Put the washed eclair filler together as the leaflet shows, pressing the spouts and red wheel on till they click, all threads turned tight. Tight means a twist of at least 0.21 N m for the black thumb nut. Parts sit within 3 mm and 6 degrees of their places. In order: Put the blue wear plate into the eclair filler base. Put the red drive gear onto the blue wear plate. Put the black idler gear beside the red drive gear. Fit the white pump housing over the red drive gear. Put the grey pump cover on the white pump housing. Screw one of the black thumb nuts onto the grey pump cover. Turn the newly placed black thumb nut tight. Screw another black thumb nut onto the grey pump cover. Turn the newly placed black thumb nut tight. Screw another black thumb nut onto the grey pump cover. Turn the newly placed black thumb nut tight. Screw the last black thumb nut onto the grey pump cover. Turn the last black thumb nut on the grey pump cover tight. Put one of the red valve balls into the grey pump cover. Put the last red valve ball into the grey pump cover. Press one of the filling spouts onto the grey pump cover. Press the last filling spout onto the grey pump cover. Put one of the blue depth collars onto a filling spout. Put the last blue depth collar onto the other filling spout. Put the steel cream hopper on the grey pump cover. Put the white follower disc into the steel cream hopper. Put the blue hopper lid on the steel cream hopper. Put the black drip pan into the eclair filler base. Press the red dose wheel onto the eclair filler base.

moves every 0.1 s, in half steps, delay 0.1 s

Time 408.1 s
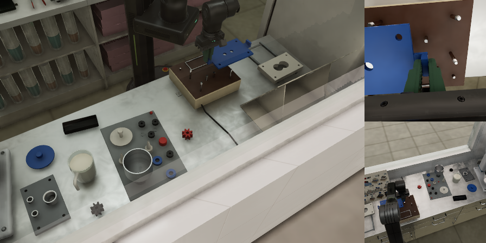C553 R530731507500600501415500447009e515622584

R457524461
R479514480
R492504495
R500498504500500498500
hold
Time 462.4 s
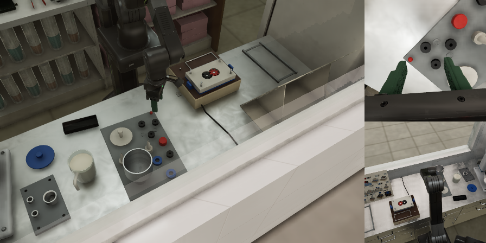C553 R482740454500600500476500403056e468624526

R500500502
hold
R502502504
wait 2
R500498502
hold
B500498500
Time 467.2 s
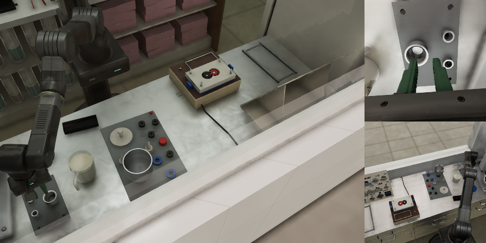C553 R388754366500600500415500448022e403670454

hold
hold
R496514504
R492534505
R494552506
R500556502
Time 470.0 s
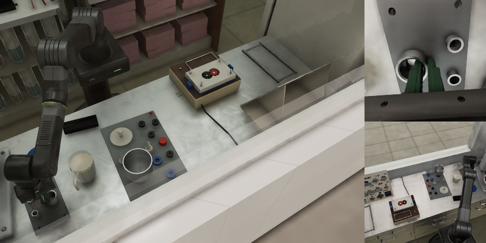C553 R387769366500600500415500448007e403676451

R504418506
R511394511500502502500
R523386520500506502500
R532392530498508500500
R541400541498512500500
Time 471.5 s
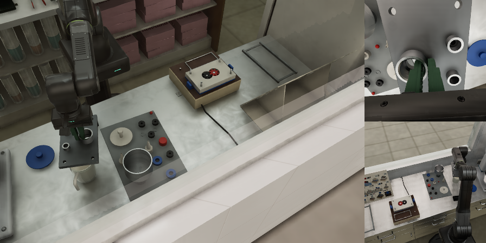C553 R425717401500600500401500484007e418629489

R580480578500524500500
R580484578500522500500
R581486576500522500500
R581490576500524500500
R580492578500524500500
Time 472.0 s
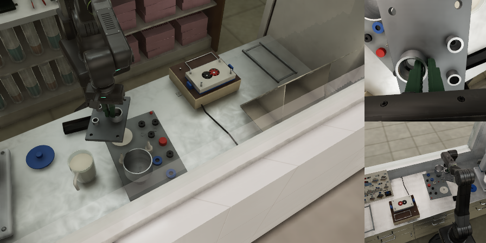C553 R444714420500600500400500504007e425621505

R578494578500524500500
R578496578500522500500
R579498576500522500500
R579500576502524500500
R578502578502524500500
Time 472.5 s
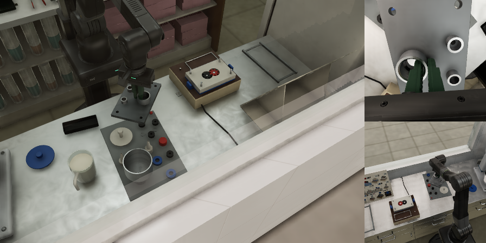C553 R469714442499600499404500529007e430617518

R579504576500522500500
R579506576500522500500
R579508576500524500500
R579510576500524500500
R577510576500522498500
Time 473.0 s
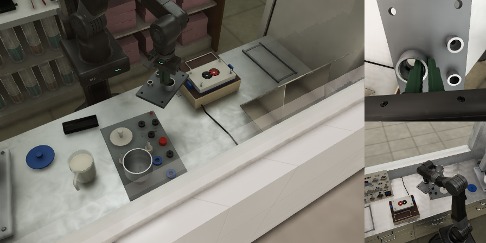C553 R491717463499600500414499551007e436617526

R577512576500522498500
R577514576500522500500
R579516574500522500500
R577516574500524500500
R575520574502524500500
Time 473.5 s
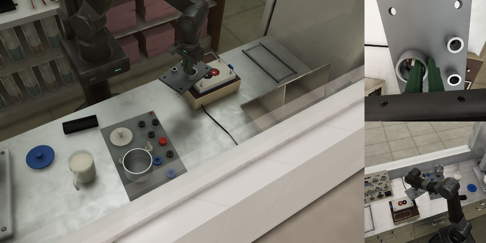C553 R513722484499600500427500568007e446619532

R575522572502522498500
R573526570500520498500
R567526565500520500500
R552528552500516500500
R536526535500510500500
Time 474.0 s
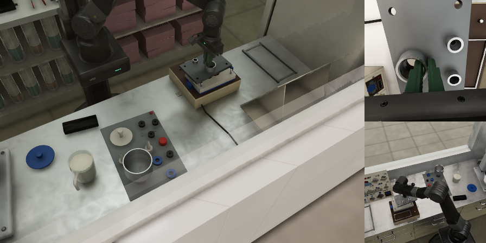C553 R533730503499600500443499582007e460626538

R517514517500506498500
hold
hold
hold
hold
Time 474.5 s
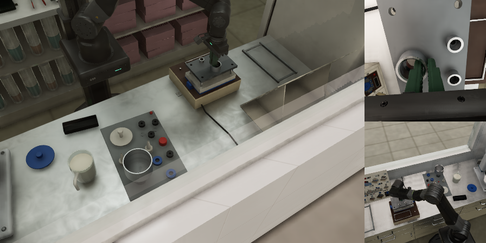C553 R538734508500600500448500585007e464629539

hold
R496494500
R494494498
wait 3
R498496502
R498500500
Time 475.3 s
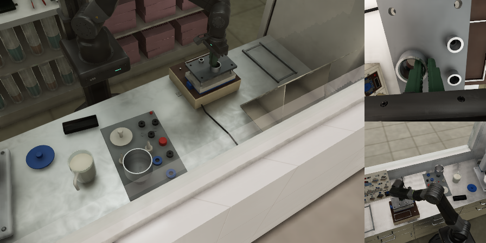C553 R538735507500600500448500585007e464629539

R498504498502502500500
R498504498
R498504500
R496504502
R496504502
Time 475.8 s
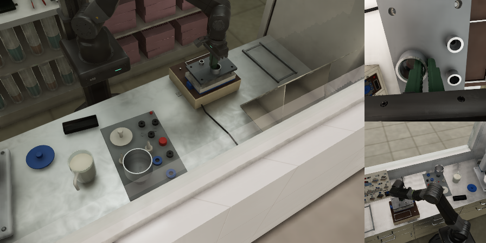C553 R538737507500600501449499586007e466630538

R498504502
R498506502
R498506500
R496502500
R498496502
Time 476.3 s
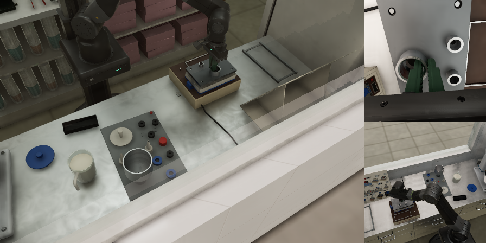C553 R538740507500600501448499586007e467631538

R498494502
R496494502
hold
R496494500
R496496500500500502500
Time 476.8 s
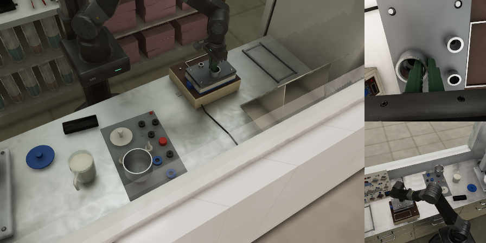C553 R538741507500600501449500586007e467631538

R498496500
hold
R498494502
R498498502
R498502502
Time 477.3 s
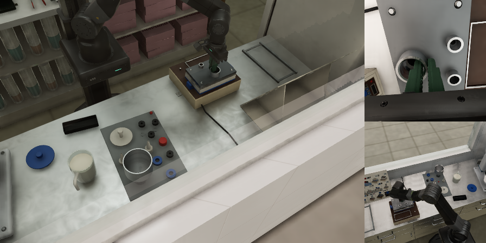C553 R538741507499600500449499586007e468631538

R496504502
R496502502
R496500500
R496500500
R496500500
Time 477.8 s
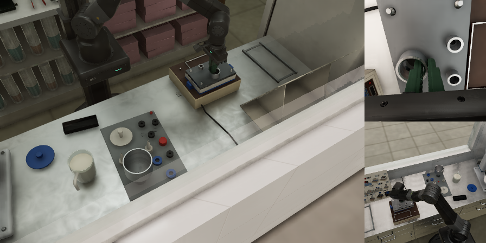C553 R538744507499600500449499586007e469632538

hold
hold
R498494500500500500500
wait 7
R498498502500500500511
hold
hold
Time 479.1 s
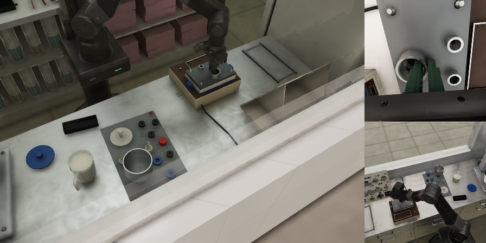C553 R538744507500600500449500586008e469632538

hold
R496498500
R496482500
R496460500
R486446493500488500500
R473442482500472500500
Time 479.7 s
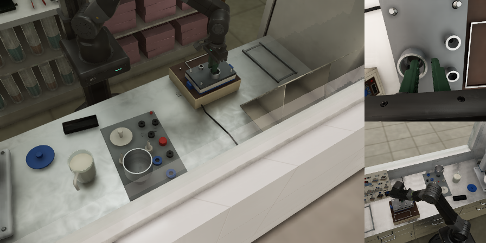C553 R538740507500600500449500586018e467631538

R454460465500452500500
R440482449500432500500
R430500441500422500500
R428508441500420500500
R428514441500418500500
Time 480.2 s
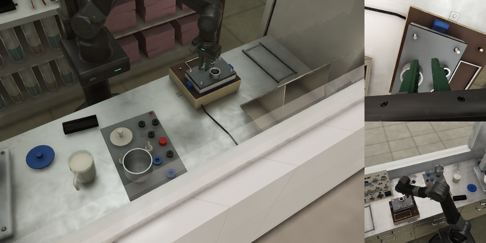C553 R528732498500600500418500557018e457624535

R430516441500418500500
R430518441500418500500
R428522441500418500500
R428524441500420500500
R428526441500420500500
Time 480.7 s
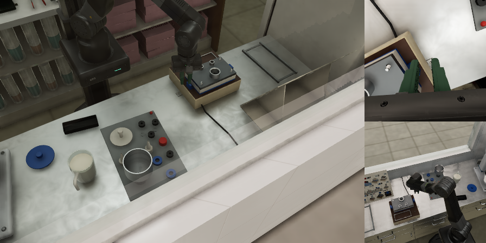C553 R507737480500600501403500476018e450622527

R428530441500418500500
R428534443498418500500
R430536443498420500500
R432540443498420500500
R441544452500432500500
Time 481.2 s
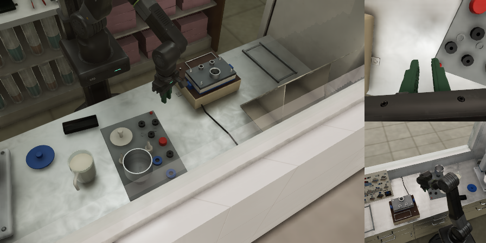C553 R488746464500600501446501416018e446624517

R456546467500452502500
R475532482498472502500
R490512495
hold
hold
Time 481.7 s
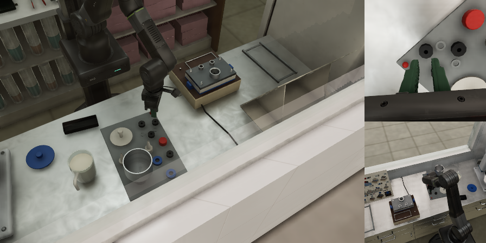C553 R478756455499600501482501402018e447628508

hold
hold
R498498500500500500520
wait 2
R500500502
hold
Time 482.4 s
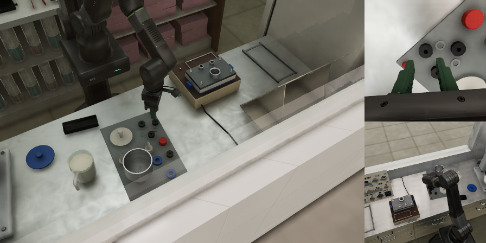C553 R478755455499600500482500402039e447628508

hold
R498500502500496498500
R498504500500482498500
R498508500500464500500
R498516500500444500500
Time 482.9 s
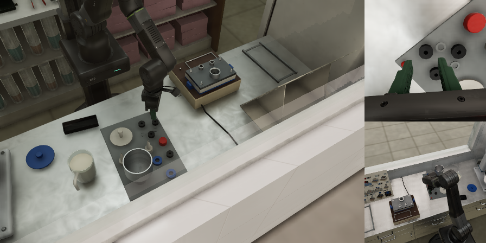C553 R478756455500600500492500400038e447628508

R500528500500434500500
R500544500500440500500
R500552500498456498500
R498550502498478498500
R496536502500494500500
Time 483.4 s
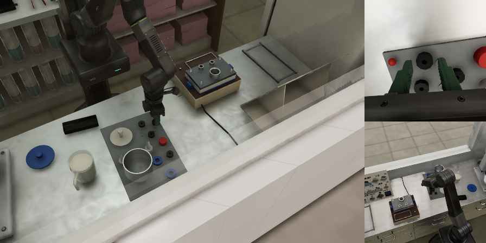C553 R479767455500600500540500408038e452633504

R498518502
hold
hold
hold
R498498502500500500461
hold
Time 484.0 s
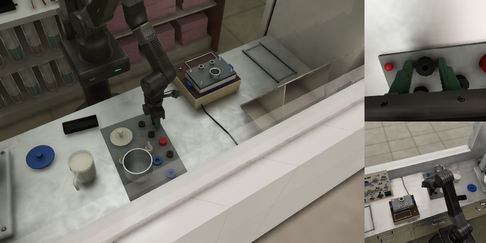C553 R479771455500600500541500409038e454636501

hold
hold
R500492500
R500470500
R506444506500494500500
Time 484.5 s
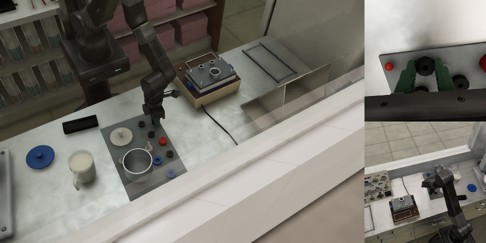C553 R479770455500600500541500409028e454635502

R523418520500480500500
R546408533500462500500
R567414547500446500500
R582426556500434500500
R592438563500426500500
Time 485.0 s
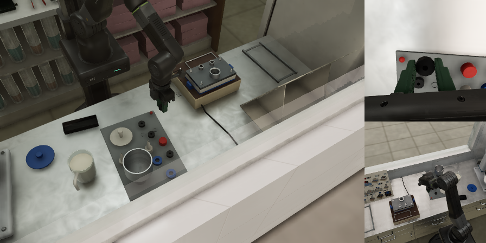C553 R488750462500600500563500423028e449626514

R593446565502424500500
R593456565502424498500
R593462565500424498500
R593468565500424500500
R593472567500422500500
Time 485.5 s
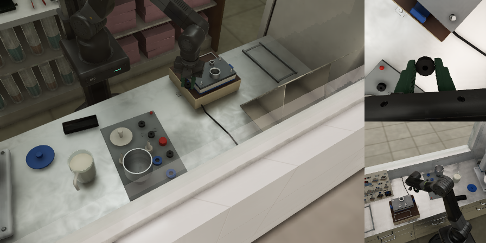C553 R514736479500600500599500483028e454625526

R593478565502422498500
R593482565502424498500
R593488565500424498500
R591498565500424498500
R592510563500424500500
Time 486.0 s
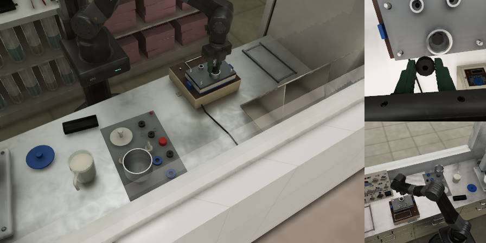C553 R540731497499600500584501554028e466631534

R582522558500432500500
R557536542502452498500
R530540522502472498500
R509524509500488498500
hold
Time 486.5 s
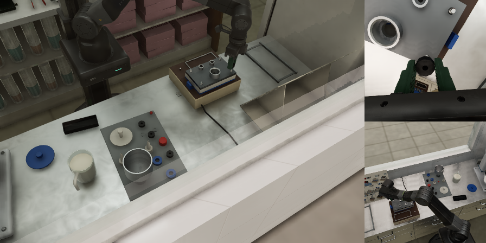C553 R559738509499600500546500589028e480642539

R496496500
hold
R498500500
R498502498
R498506498
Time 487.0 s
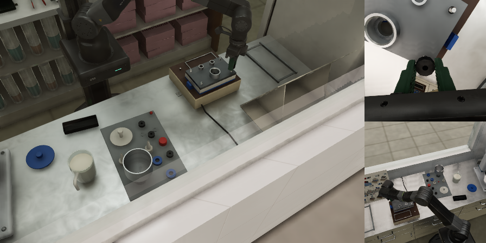C553 R560739510500600500544500590028e480642539

R498508498
R498508500
R496508500
R496508500
R498510500
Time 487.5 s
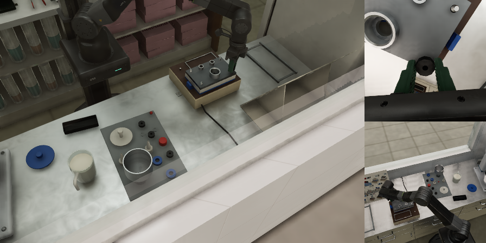C553 R560741509500600500545500590028e481643539

R498506500
R498504500
R498498500
hold
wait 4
R498498500500550500500
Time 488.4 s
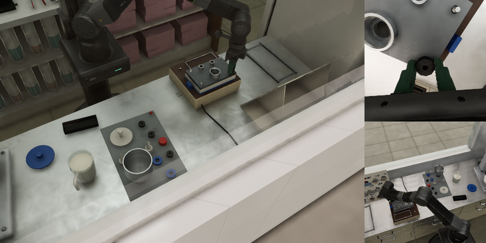C553 R560743509500600500545500590028e482644539

R498498500500598500500
R498498500500614500500
R498498500500616500500
R498498500500618500500
R498498500500618500500
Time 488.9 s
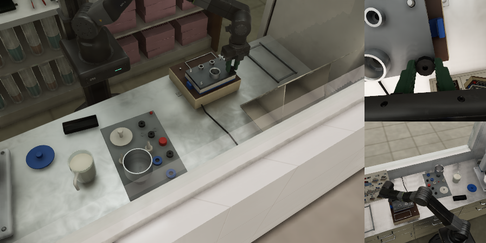C553 R560743509500600500595500531028e482644539

R498498500498616500500
R498498500498616500500
R498498500500618500500
R498498500500618500500
R498498500500616500500
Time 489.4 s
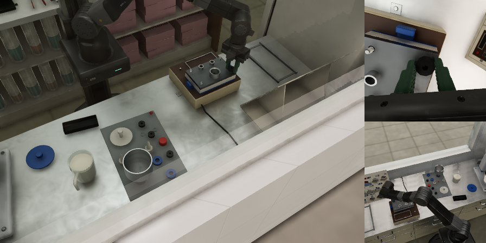C553 R560743509500600500578500437028e482644539

R498498500500616500500
R498498500500618500500
R498498498500618500500
R498498498500618500500
R498498498500616500500
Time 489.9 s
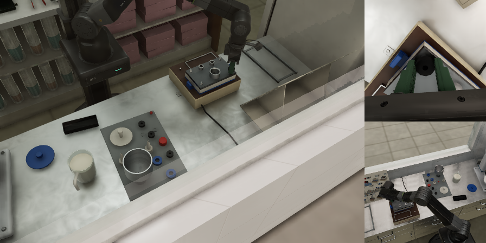C553 R559743509500600501468500405028e481644538

R498498498498616500500
R498498498498618500500
R498498498500618500500
R498498498500616500500
R498498498498616500500
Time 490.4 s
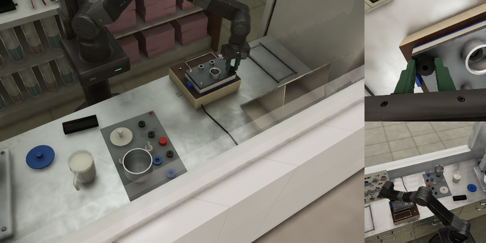C553 R560743509500600500401500486028e481644538

R498498498498618500500
R498498498500618500500
R498498498500616500500
R498498498500616500500
R498498498500610500500
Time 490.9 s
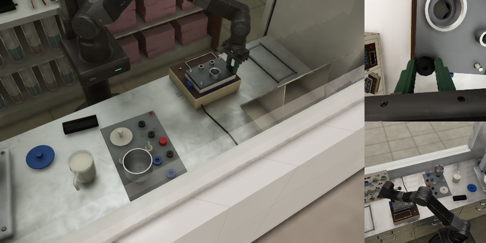C553 R560744509500600500434500575028e481644539

R498498498500570500500
hold
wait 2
R498498500500500500500
hold
hold
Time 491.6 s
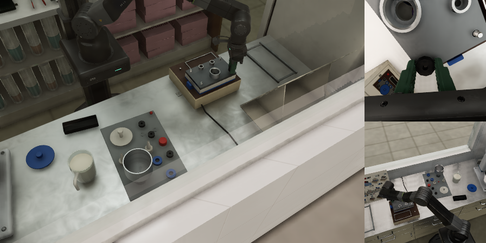C553 R560744509500600500493500600028e482644539

hold
R498498500500500500500
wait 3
R498498500500500500510
R498498500500500500507
hold
hold
R496498502500488500500
R496498502500444500500
R498498500500404500500
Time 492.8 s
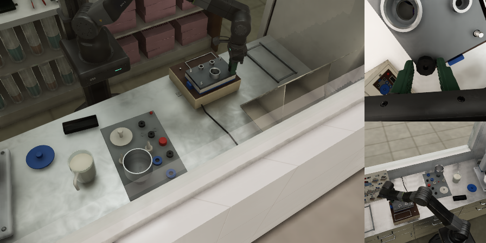C553 R560744509500600500490500599035e482644539

R498498500500388500500
R498498500500386500500
R498498500500384500500
R498498500500384500500
R496498502500384500500
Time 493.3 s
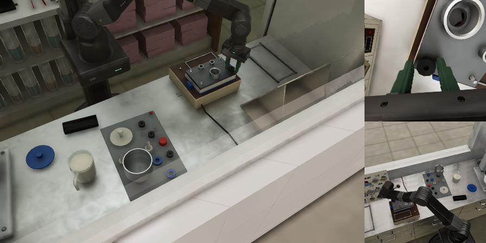C553 R560744509500600500411500545035e482644539

R496498502500386500500
R498498502500386500500
R498498500500384500500
R498498500500384500500
R496498500500386500500
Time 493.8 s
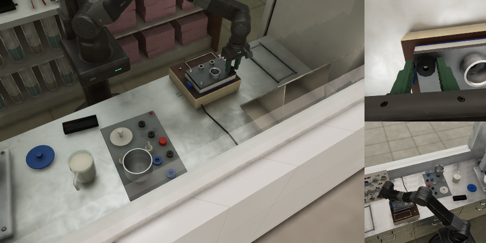C553 R560744509500600500419500441035e482644539

R496498502500386500500
R498498502500384500500
R498498500500384500500
R498498500500386500500
R496498500500386500500
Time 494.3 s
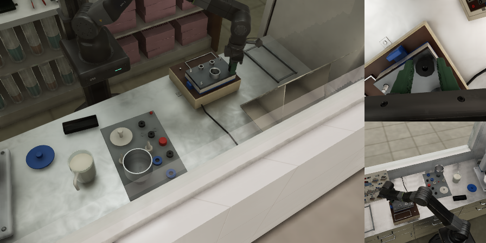C553 R560744509500600500514500401035e482644539

R496498502500384500500
R498496502500384500500
R498496500500386500500
R498498500500386500500
R498498500500384500500
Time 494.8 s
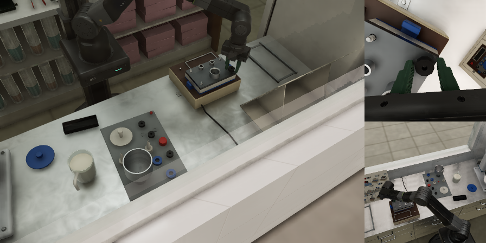C553 R560743509500600500594501466035e482644538

R498498502500384498500
R496498502500386498500
R496498500500386500500
R498498500500396500500
R498498500500438500500
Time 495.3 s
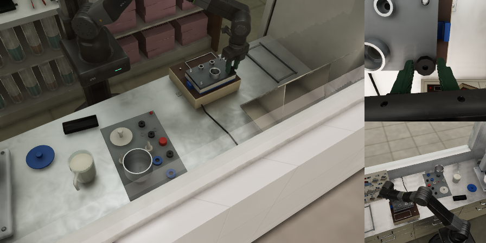C553 R560744509500600500574500568035e482644538

R498498502500478498500
hold
hold
R496498500500502500465
hold
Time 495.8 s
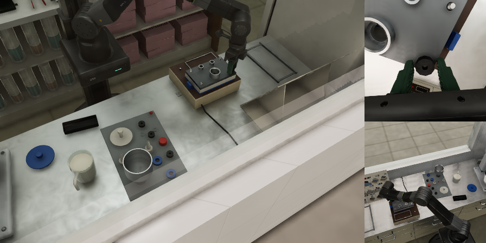C553 R560744509500600500552500586035e482644539

hold
hold
hold
hold
R498498500500510500500
R498498500500552500500
